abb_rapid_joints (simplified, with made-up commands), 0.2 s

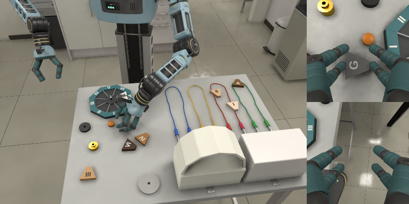R joints 51 90 -66 135 -120 49 -56, 441 -268 110, 52 21 -83, 36 -93 0, 52, tips 19 -34 131, 19 34 131, -19 34 131, -19 -34 131. L joints 41 20 -34 72 -117 73 -138, 592 79 29, 21 -57 -79, -94 -35 0, 32, tips 19 26 130, 19 -23 130, -19 -30 131, -19 30 131. Torso joints 727. Base. Camera 1199 296 786, -69 -10 -71, -13 99 -1
T_ROB_R: MoveAbsJ [50.6,89.6,-66.4,135.3,-120.5,48.9,-55.6], v10, fine, tool0;
T_ROB_R: g_MoveTo 51.7;
T_ROB_R: Set_thumb [18.6,-34.0,131.0];
T_ROB_R: Set_index [18.6,33.9,131.3];
T_ROB_R: Set_middle [-18.6,34.0,130.6];
T_ROB_R: Set_ring [-18.6,-34.2,131.3];
T_ROB_L: MoveAbsJ [40.6,19.7,-34.1,72.1,-117.0,72.9,-138.0], v10, fine, tool0;
T_ROB_L: g_MoveTo 32.3;
T_ROB_L: Set_thumb [18.6,25.9,130.1];
T_ROB_L: Set_index [18.6,-22.5,129.7];
T_ROB_L: Set_middle [-18.6,-29.7,131.3];
T_ROB_L: Set_ring [-18.6,29.7,131.3];
Set_torso [726.8];
Set_base [0.0,0.0,0.0];

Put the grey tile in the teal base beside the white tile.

T_ROB_R: g_MoveTo 51.9;
T_ROB_R: Set_thumb [18.6,-33.7,131.0];
T_ROB_R: Set_index [18.6,34.6,131.3];
T_ROB_R: Set_middle [-18.6,34.3,130.7];
T_ROB_R: Set_ring [-18.6,-34.3,131.3];
T_ROB_L: MoveAbsJ [41.1,19.8,-33.2,73.8,-117.4,74.8,-136.6], v50, fine, tool0;
T_ROB_L: g_MoveTo 41.5;
T_ROB_L: Set_thumb [18.6,29.1,131.0];
T_ROB_L: Set_index [18.6,-29.1,131.0];
T_ROB_L: Set_middle [-18.6,-29.2,131.8];
T_ROB_L: Set_ring [-18.6,29.2,131.8];
